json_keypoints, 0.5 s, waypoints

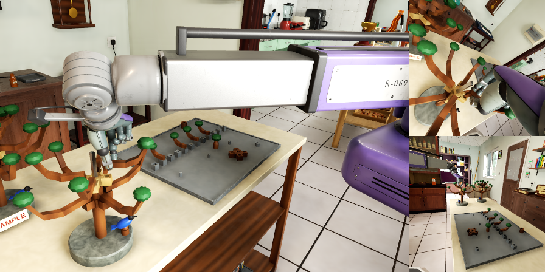R 411 588 216, 0 -10 -100, 90 -43 4, 7, tips 15 37 122, 23 60 122, 7 59 122, -8 29 64, -17 31 57. Base. Camera -132 765 531, 72 -55 -42, -59 -81 5
{"arm": {"points": [410.1, 599.7, 335.5, 398.3, 593.9, 215.4, 422.7, 582.4, 216.6], "thumb": [15.4, 37.1, 121.5], "index": [23.4, 59.5, 122.3], "middle": [7.0, 58.7, 122.4], "ring": [-7.8, 29.0, 64.1], "little": [-16.9, 31.2, 56.7]}, "base": [0.0, 0.0, 0.000]}

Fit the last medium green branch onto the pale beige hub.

{"arm": {"points": [410.1, 599.4, 329.0, 400.7, 591.3, 209.2, 418.9, 582.9, 210.0], "thumb": [16.3, 52.3, 115.4], "index": [22.5, 53.6, 121.4], "middle": [6.0, 49.0, 117.7], "ring": [-8.1, 28.9, 63.1], "little": [-16.0, 30.8, 58.4]}, "base": [0.1, -0.2, 0.000]}
